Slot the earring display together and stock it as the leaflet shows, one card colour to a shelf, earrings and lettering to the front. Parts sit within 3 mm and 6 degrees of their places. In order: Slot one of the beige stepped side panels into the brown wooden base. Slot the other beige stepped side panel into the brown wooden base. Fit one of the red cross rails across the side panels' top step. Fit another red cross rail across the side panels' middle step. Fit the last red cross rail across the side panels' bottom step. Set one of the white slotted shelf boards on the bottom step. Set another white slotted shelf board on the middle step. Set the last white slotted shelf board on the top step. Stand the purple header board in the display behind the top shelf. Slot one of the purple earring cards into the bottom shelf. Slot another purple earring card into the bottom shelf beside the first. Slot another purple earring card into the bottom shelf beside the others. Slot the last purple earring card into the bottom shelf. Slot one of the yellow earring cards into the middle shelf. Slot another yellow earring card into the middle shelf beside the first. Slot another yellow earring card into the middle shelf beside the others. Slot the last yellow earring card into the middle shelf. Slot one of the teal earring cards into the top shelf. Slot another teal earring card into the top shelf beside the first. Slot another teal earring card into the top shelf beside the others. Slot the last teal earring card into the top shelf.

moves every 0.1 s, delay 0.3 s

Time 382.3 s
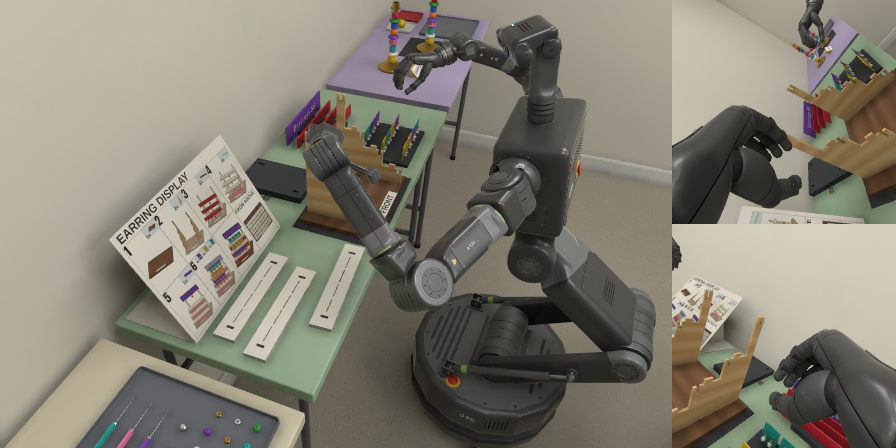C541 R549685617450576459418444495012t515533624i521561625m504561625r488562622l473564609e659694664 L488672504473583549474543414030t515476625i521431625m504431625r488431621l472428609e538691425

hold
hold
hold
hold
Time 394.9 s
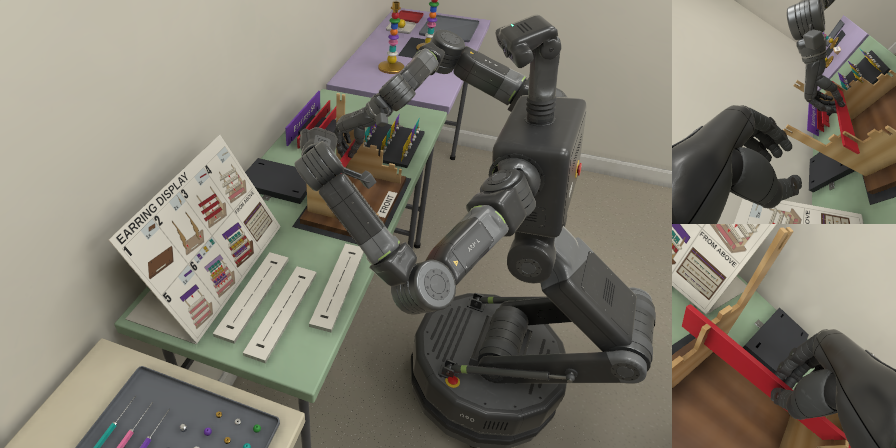C541 R505704559492600501403492523003t515538625i521558626m504555626r488553622l472553609e576659621 L486672501474583550477545414030t515476625i521431625m504431625r488431621l472428609e539691424

R501498501t500490500i499509500m500509500r500509499l500512500
Ri499506500r500510500
Rm500504500l500507500
Rl500503500
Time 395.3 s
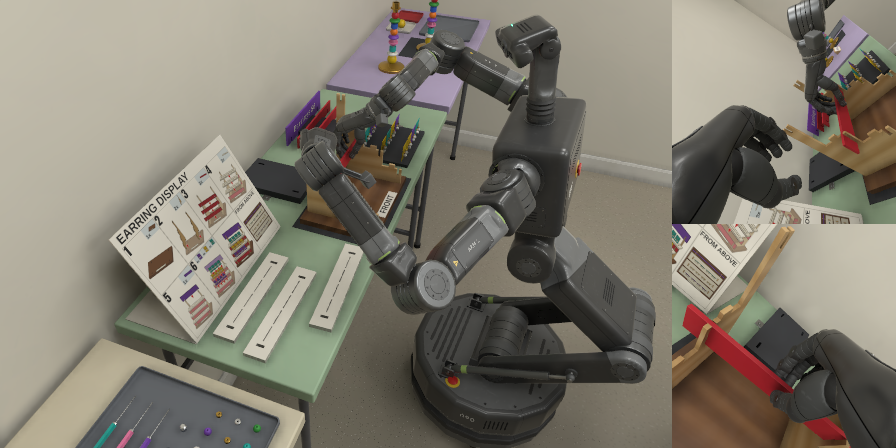C541 R505705559492600501403492523012t515534625i522562626m504561625r488559622l472559609e576659621 L486672501474583550477545414030t515476625i521431625m504431625r488431621l472428609e539691424

hold
R502496501
R504484503
R508473508
R518472523501501503500
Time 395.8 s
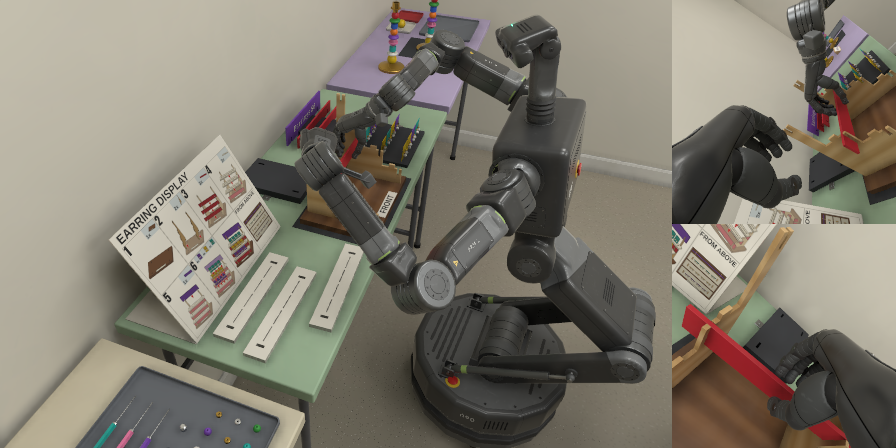C541 R505705559492600501403492523024t515527625i521566626m504566625r488567622l472568609e576659621 L486672501474583550477545414030t515476625i521431625m504431625r488431621l472428609e539691424

R528480538503501505500
R532488550503502507500
R529494555503502507500
R523499556503502507500
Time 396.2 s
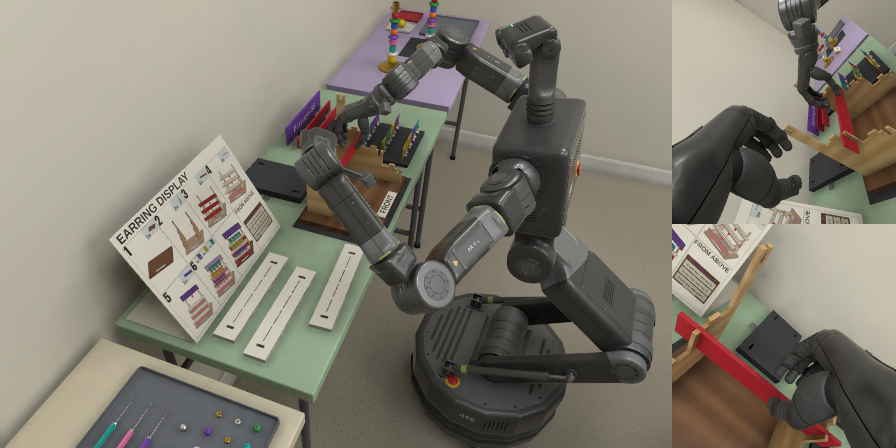C541 R508697563491600502403491523024t515527625i521566626m504566625r488567622l472569609e579656625 L486672501474583550477545414030t515476625i521431625m504431625r488431621l472428609e539691424

R517503557503502506500
R509508558503501506500
R502512559502501505500
R494516557502501505500
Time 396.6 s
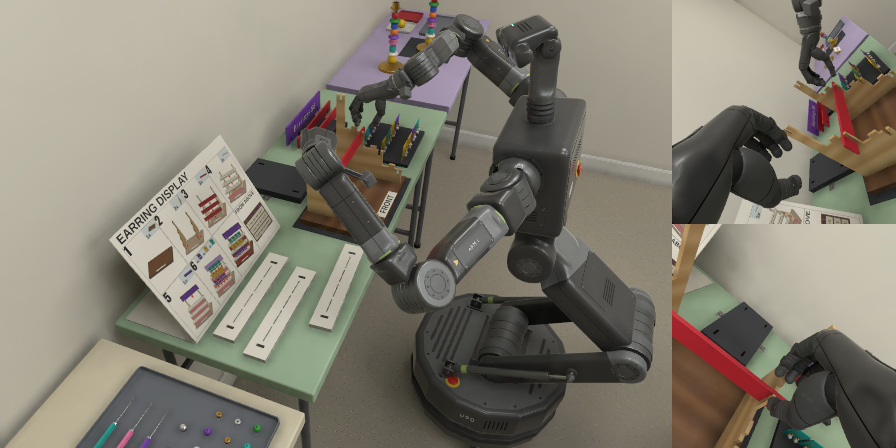C541 R519694584481598506405480525024t515527625i521566626m504566625r488567622l472569609e594656642 L486672502474583550477545414030t515476625i521431625m504431625r488431621l472428609e539691424

R487519555502502504500
R480522552502501504500
R475523549501501503500
R472525548501501503500
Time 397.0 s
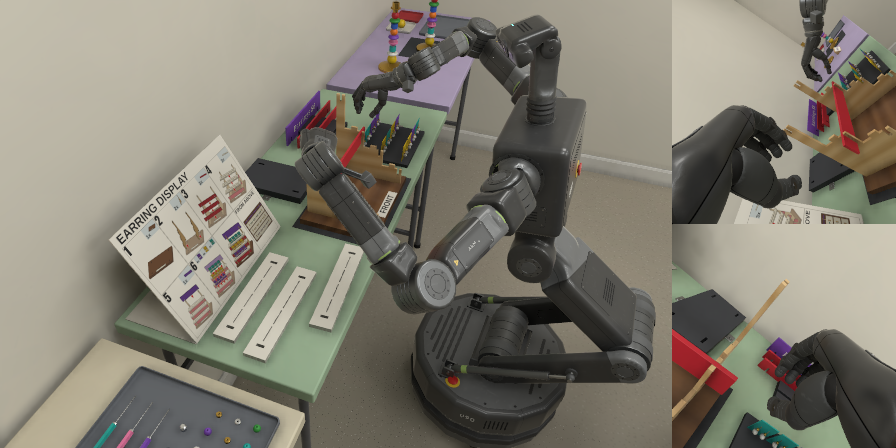C541 R519698607474596509407472525024t515527625i521566626m504566625r488567622l472569609e609664655 L486672501474583550477545414030t515476625i521431625m504431625r488431621l472428609e539691424

R471525546501501503500
R471526546501501503500e495515500
R470526545501501503500
R470525545501501504500
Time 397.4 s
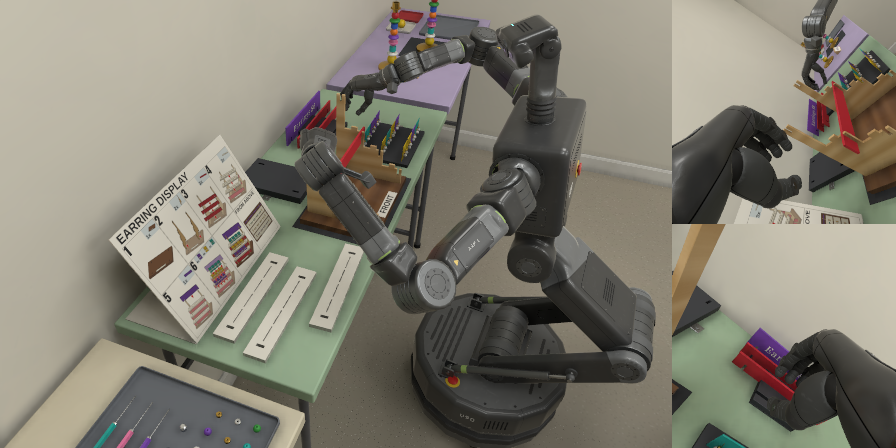C541 R509708626470595511409468526024t515527625i521566626m504566625r488567622l472569609e613672659 L486672501474583550477545414030t515476625i521431625m504431625r488431621l472428609e539691424

R471525543
R476526535501500503500
R483524524
R491518512
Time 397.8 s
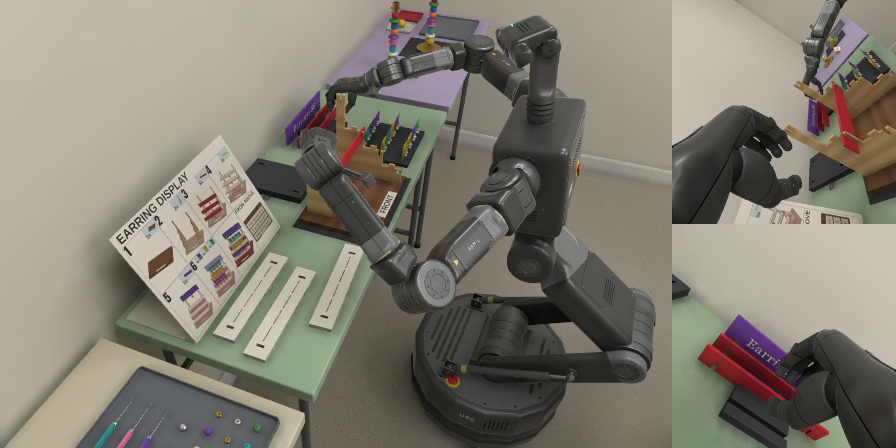C541 R497718645467594513410465527024t515527625i521566626m504566625r488567622l472569609e610678659 L486672501474583550477545414030t515476625i521431625m504431625r488431621l472428609e539691424

R497509504500501501500
R501503500
hold
hold
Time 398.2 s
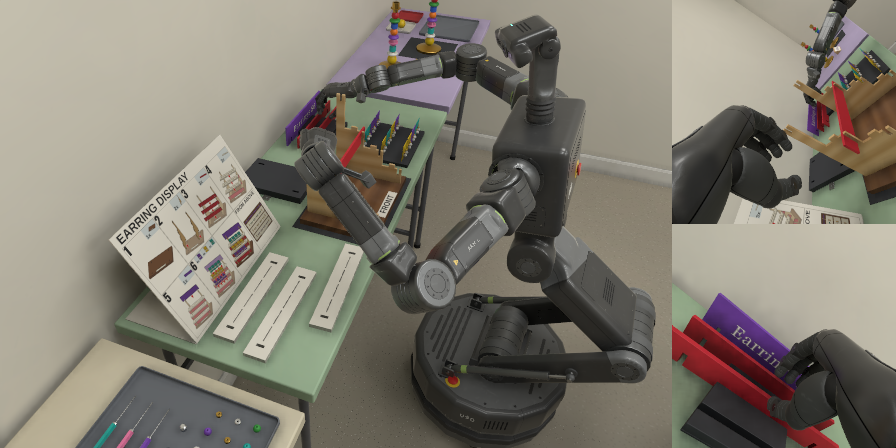C541 R489728655465593514411463526024t515527625i521566626m504566625r488567622l472569609e606684657 L486672501474583550477545414030t515476625i521431625m504431625r488431621l472428609e539691424

hold
R501506499t500505500i500496500m500496500r500497500l500496500
R501512498t501506499i500497499m500498499r500494500l500495500
R501514498t502519494i499490497m500495498r500495500
R501511498t500501500i500499500m500499500
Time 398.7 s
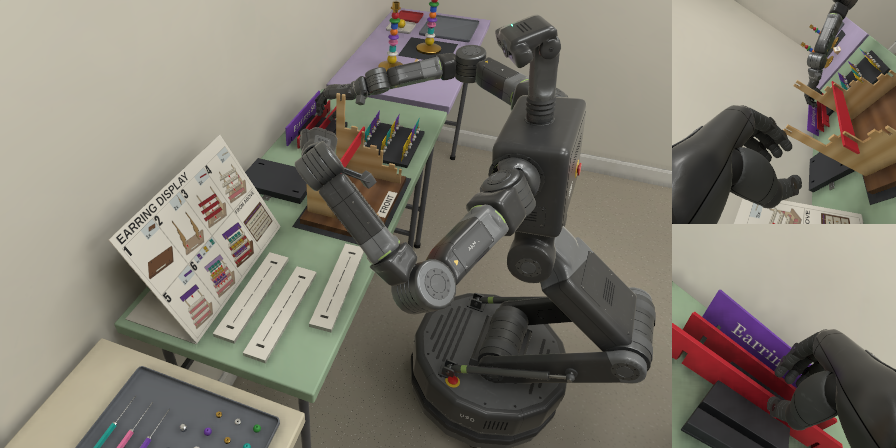C541 R489729655465593514411462527024t515527625i521566626m504566625r488567622l472569609e606685657 L486672501474583550477545414030t515476625i521431625m504431625r488431621l472428609e539691424

R501507499t501512496i500493498m500496499
R501505500500499500500t502521491i500488496m500493498r500497500l500496500
Rt504530484i499483493m500491496l500498500
Rt503522489i499485494m500494498r500496500l500497500
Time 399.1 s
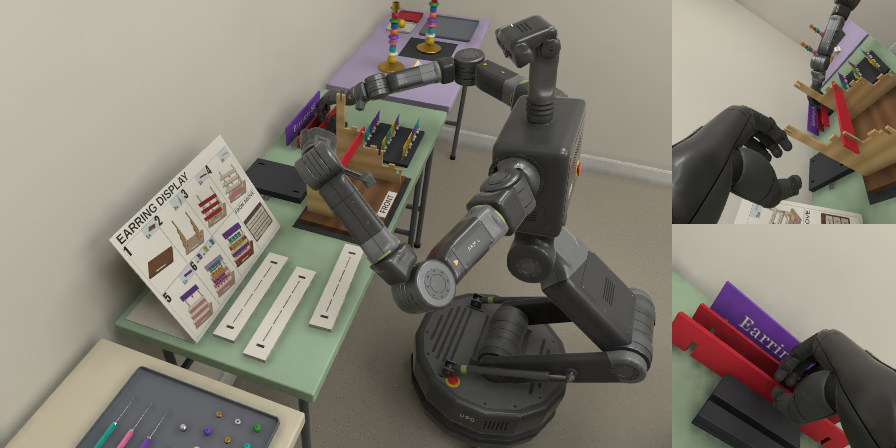C541 R489734655465593514411462527006t516540622i521559624m504562624r488562622l472564609e605687656 L486672501474583550477545414030t515476625i521431625m504431625r488431621l472428609e539691424

Rt502516493i499487496r500497500l500497500
Rt501510496i499490497m501496499r500496498
Rt500505498i499493498m501498499r500496498
R500500501499500498500t500502500m500499500r500497499
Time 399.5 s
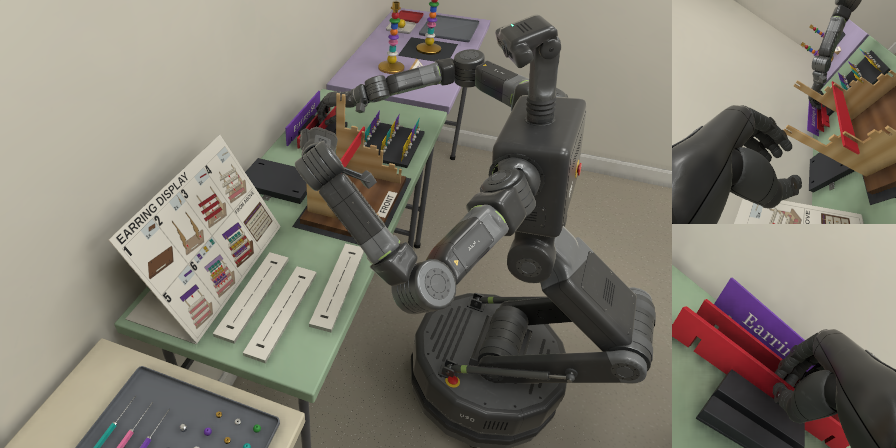C541 R489736654465593514411462526000t516544621i521559624m504559624r488559622l472561609e605688656 L486672501474583550477545414030t515476625i521431625m504431625r488431621l472428609e539691424

R498500501498500495500i500494498r500499500
R497500501498500494500
Ri500496499
R500500501
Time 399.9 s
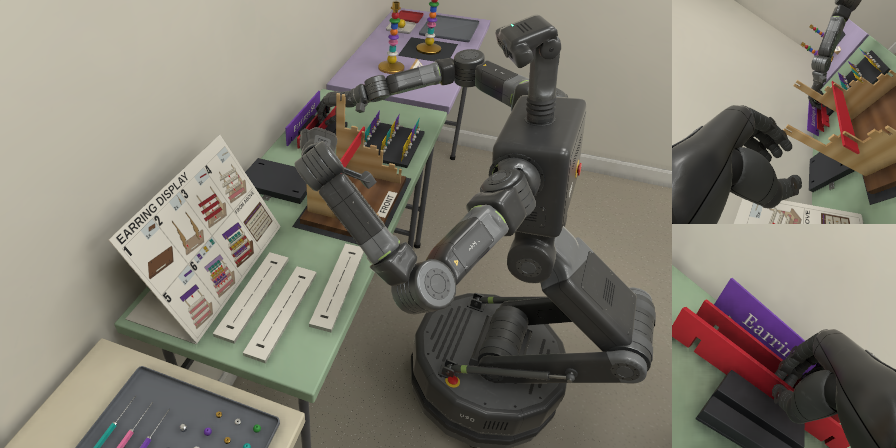C541 R489735654466593513411463526002t516542622i521559625m504559624r487558621l472558609e605688656 L486672501474583550477545414030t515476625i521431625m504431625r488431621l472428609e539691424

Rt500504498i500497499m500501500r500498499
hold
hold
Rt500506499i500496499m500499500r501500500l501499500
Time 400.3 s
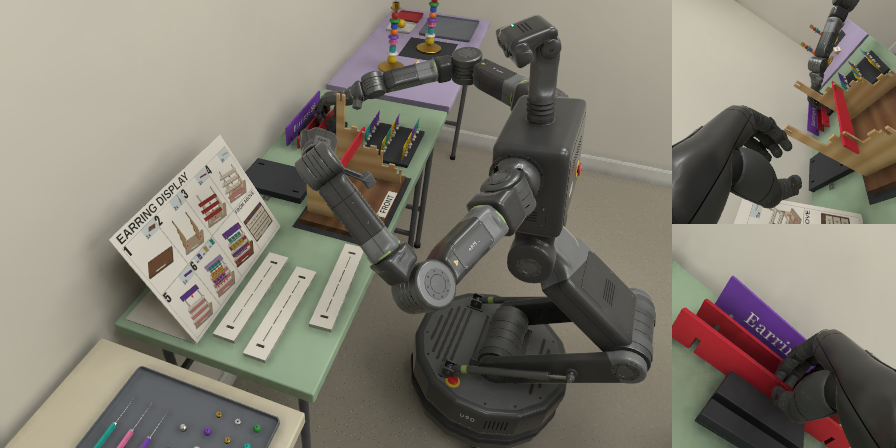C541 R489735655471595512409469527003t516540623i521558625m504558624r487557621l472558609e602685655 L486672501474583550477545414030t515476625i521431625m504431625r488431621l472428609e539691424

hold
R501491500
R501477500
R502460499t500507498i499495499m500498500l500499500
R506447497t500506498e504470501
R511442493499500500500t500506498l500498500e508469502
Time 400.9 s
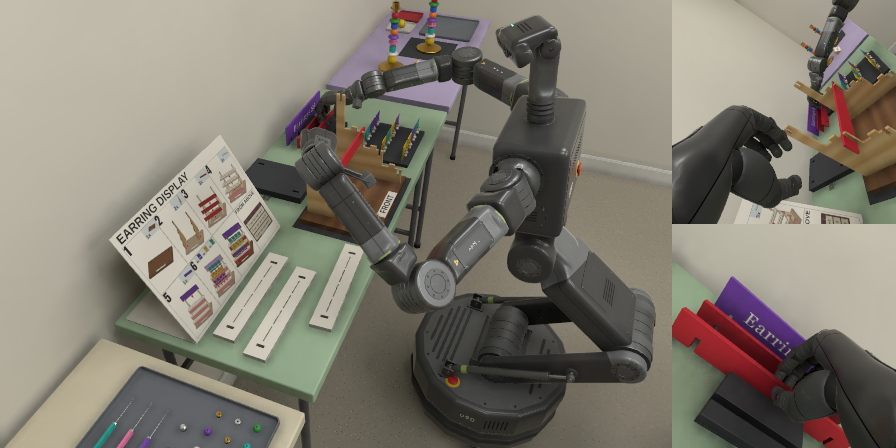C541 R489734655471595512409469527003t516540623i521558625m504558624r488557621l473557609e603685655 L486672501474583550477545414030t515476625i521431625m504431625r488431621l472428609e539691424

R516442489499500499500t500507498i500494498
R522448485499500498500m500498499
R527451480499500498500
R534457475499500498500l500499500
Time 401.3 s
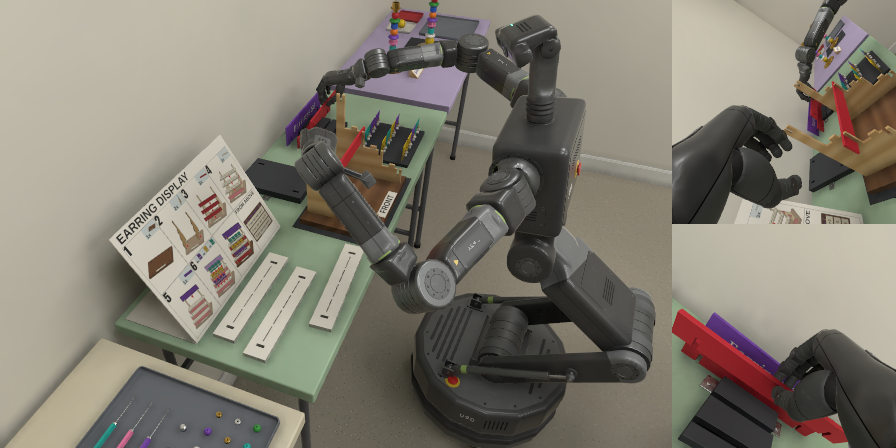C541 R491714653471595511409469527002t515540623i520558625m504558625r488557621l473556609e605675656 L486672501474583550477545414030t515476625i521431625m504431625r488431621l472428609e539691424

R539464472499500498500t501508497i500494498
R542471470499499497500
R543476468499499497500
R543481464498500496500
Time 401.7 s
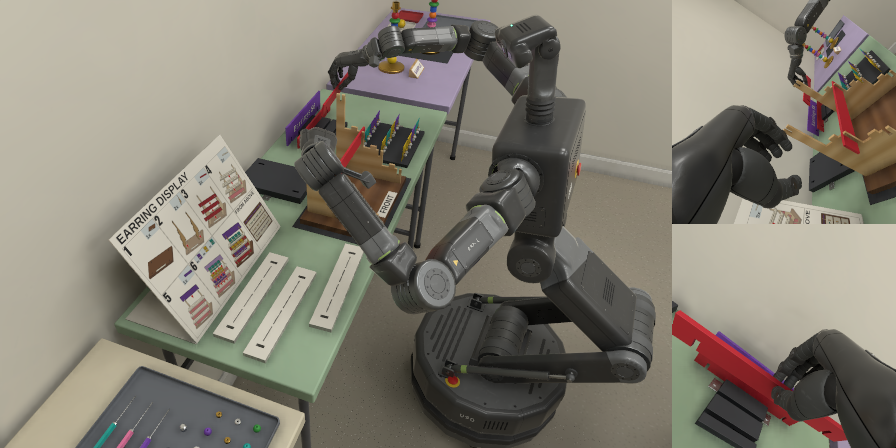C541 R502696644473596511408471528002t515540623i521557625m504557625r488557621l473555609e612666657 L486672501474583550477545414030t515476625i521431625m504431625r488431621l472428609e539691424

R542484461498500496500e515485500
R539488457e510483497
R535490453499499497500
R528495448498499496500
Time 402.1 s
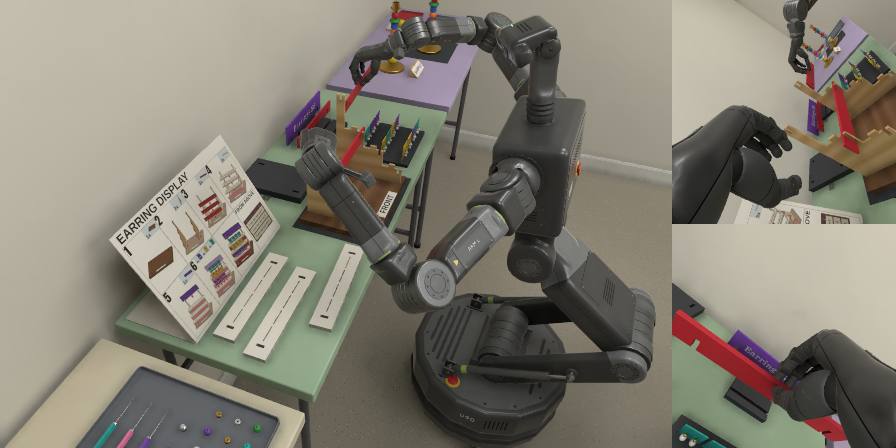C541 R519687631477597509407475528002t515540623i521557625m504557625r488557621l473554609e620660659 L486672501474583550477545414030t515476625i521431625m504431625r488431621l472428609e539691424

R519498445498499495500
R511502443498500496500
R504506442499500497500
R497509442499500497500e460482471
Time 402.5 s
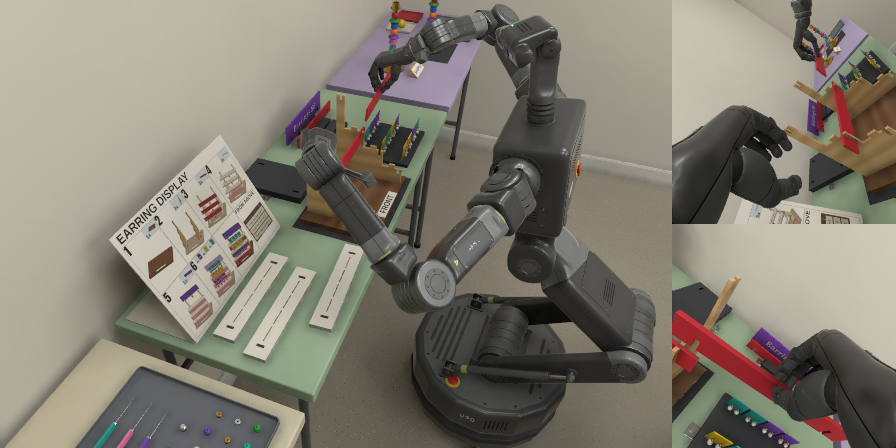C541 R531684612481598507406480527002t515540623i521557625m504557625r488557621l473554609e622654657 L486672501474583550477545414030t515476625i521431625m504431625r488431621l472428609e539692424

R491513443499499497500e457485466
R486514446498499497500
R483516448498499497500
R481516448
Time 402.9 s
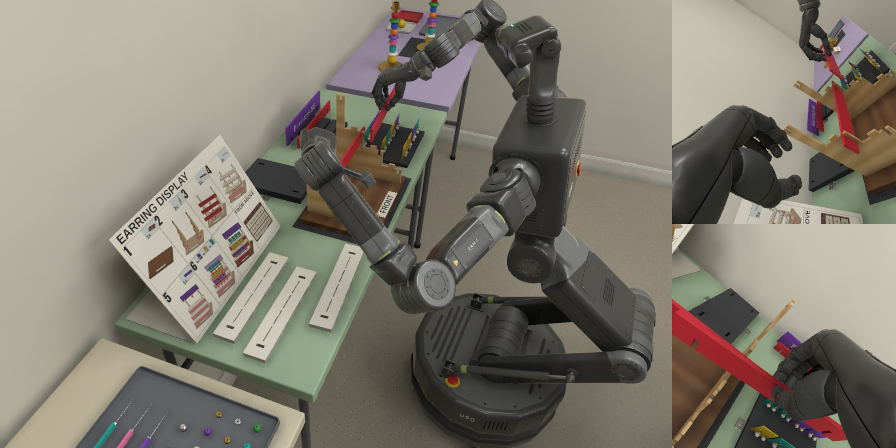C541 R532687589485599506405484527002t515540623i521557625m504557625r488557621l473554609e609647648 L486672501474583550477545414030t515476625i521431625m504431625r488431621l472428609e539691424

R480516448499500498500
R482517453
R486517463499500499500
R492515477
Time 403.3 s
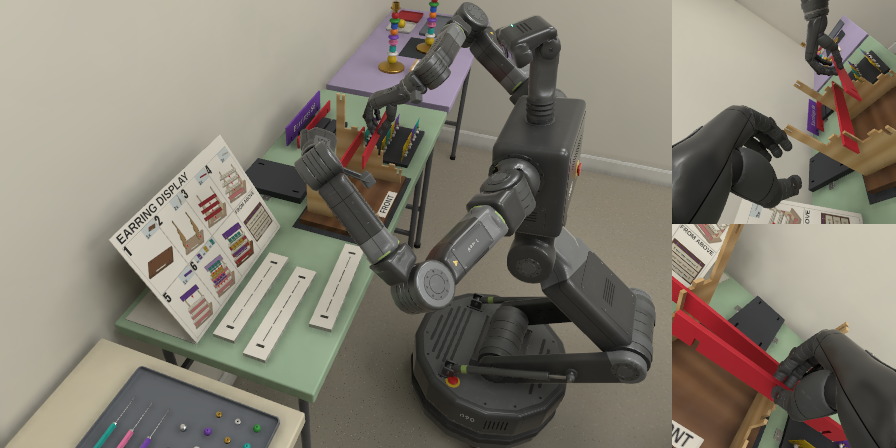C541 R525694567489599504404488527002t515540623i521557625m504557625r488557621l473554609e592644633 L486672501474583550477545414030t515476625i521431625m504431625r488431621l472428609e539691424

R497510490
R500505498
hold
hold
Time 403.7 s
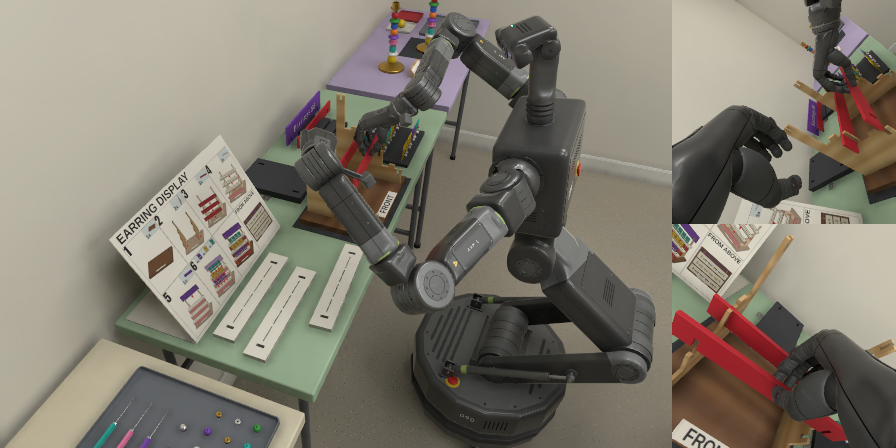C541 R519701554491600503404491527002t515540623i521557625m504557625r488557621l473554609e580647619 L486672501474583550477545414030t515476625i521431625m504431625r488431621l472428609e539691424

R502499500
hold
R502500500
R502506500502504501500
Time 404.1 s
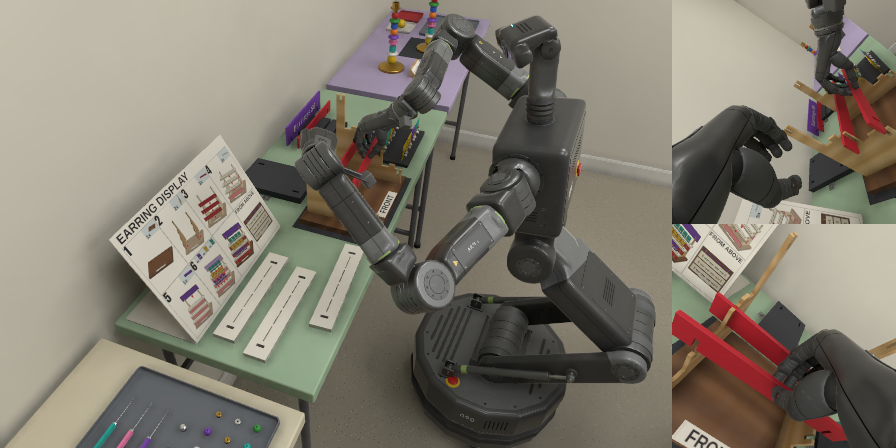C541 R519702554491600503404490527002t515540623i521557625m504557625r488557621l473554609e580647619 L486672501474583550477545414030t515476625i521431625m504431625r488431621l472428609e539691424

R503514499504507502500
R503517499
R502515500
R500512502
R500513502
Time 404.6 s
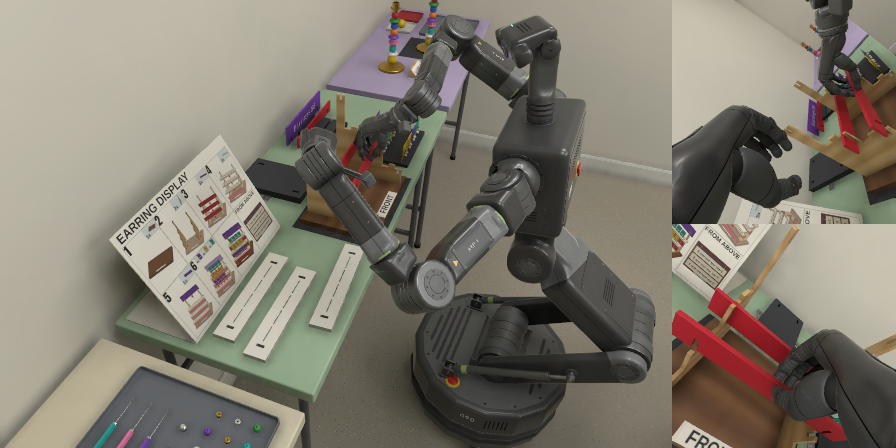C541 R520705554490599506406488531002t515540623i521557625m504557625r488557621l473554609e578648616 L486672501474583550477545414030t515476625i521431625m504431625r488431621l472428609e539691424

R501508500
R505503499
R504501499i499493497m501498500r499500500
R502502501
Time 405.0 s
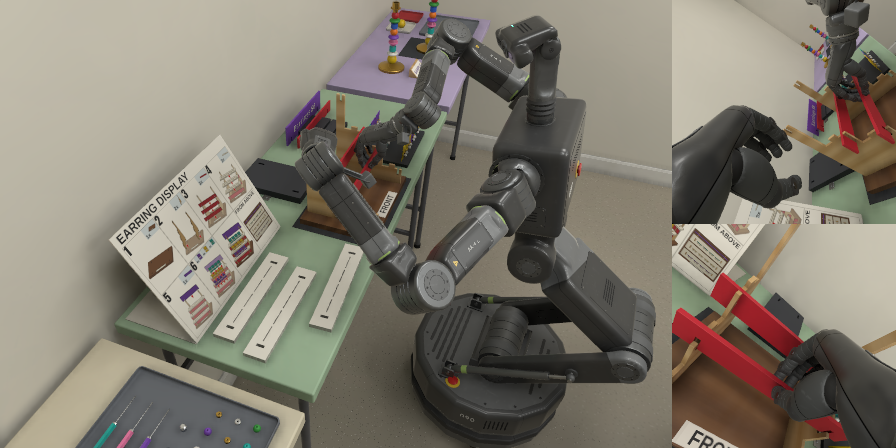C541 R519710554489599507406488532002t515540623i521557625m504557624r488558621l473554609e577650615 L486672501474583550477545414030t515476625i521431625m504431625r488431621l472428609e539691424

hold
Ri500493498r500499500
hold
R501499500
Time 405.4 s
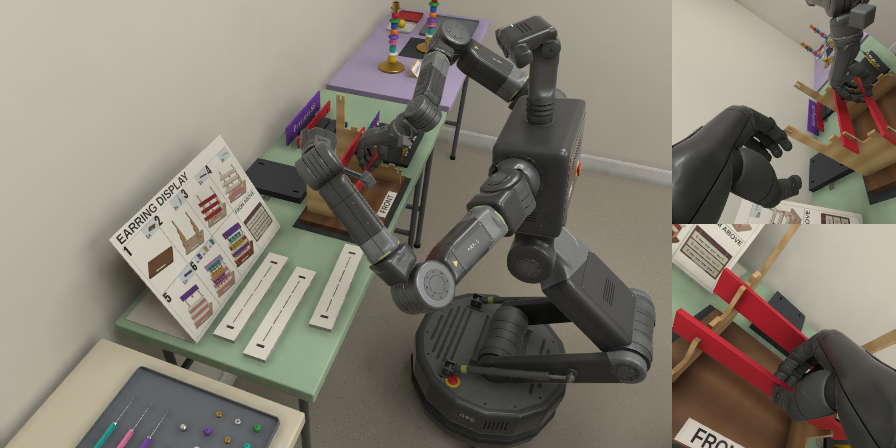C541 R520712553489599507406487532002t515540623i521557625m504557625r487558621l473554609e576650615 L486672501474583550477545414030t515476625i521431625m504431625r488431621l472428609e539691424

hold
R501499499500500498500t502511496i499491497m500497499r500498499
R501499498498499496500t502512496
R500499498498500495500
